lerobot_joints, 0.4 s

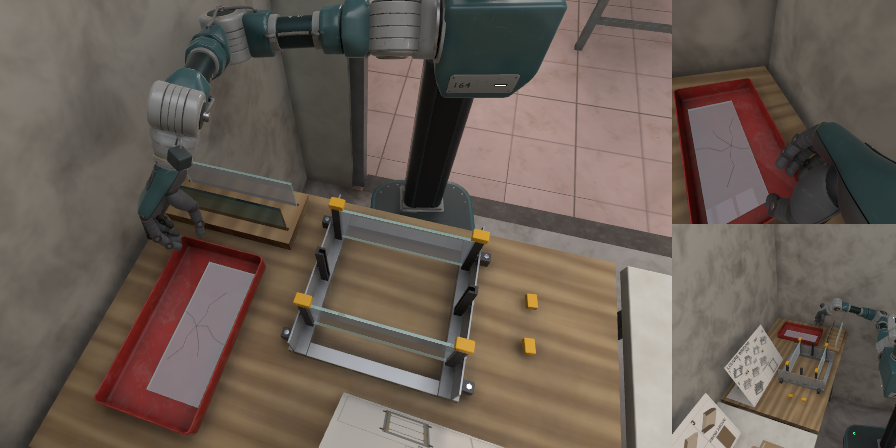R joints 130 99 -112 104 -113 78 -106, 462 -521 125, 27 28 -92, 50 -86 -11, 29, tips 15 25 124, 21 69 125, 4 69 125, -13 69 122, -27 71 109. Torso joints 591. Camera 766 -203 731, -48 -8 -87, -6 100 -6
{"j1.pos": 129.6, "j2.pos": 98.7, "j3.pos": -112.3, "j4.pos": 104.2, "j5.pos": -112.5, "j6.pos": 78.0, "j7.pos": -106.2, "grip.pos": 30, "thumb_x.pos": 15.0, "thumb_y.pos": 25.2, "thumb_z.pos": 124.1, "index_x.pos": 21.3, "index_y.pos": 69.0, "index_z.pos": 125.1, "middle_x.pos": 4.1, "middle_y.pos": 69.1, "middle_z.pos": 125.2, "ring_x.pos": -12.7, "ring_y.pos": 69.3, "ring_z.pos": 121.6, "little_x.pos": -27.5, "little_y.pos": 71.4, "little_z.pos": 109.4, "t1.pos": 590.7}

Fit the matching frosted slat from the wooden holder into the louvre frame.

{"j1.pos": 133.4, "j2.pos": 109.3, "j3.pos": -106.5, "j4.pos": 109.1, "j5.pos": -104.2, "j6.pos": 79.8, "j7.pos": -131.0, "grip.pos": 28, "thumb_x.pos": 15.0, "thumb_y.pos": 25.8, "thumb_z.pos": 124.1, "index_x.pos": 21.3, "index_y.pos": 67.6, "index_z.pos": 125.1, "middle_x.pos": 4.1, "middle_y.pos": 68.2, "middle_z.pos": 125.1, "ring_x.pos": -12.7, "ring_y.pos": 69.0, "ring_z.pos": 121.7, "little_x.pos": -27.5, "little_y.pos": 71.0, "little_z.pos": 109.4, "t1.pos": 591.1}
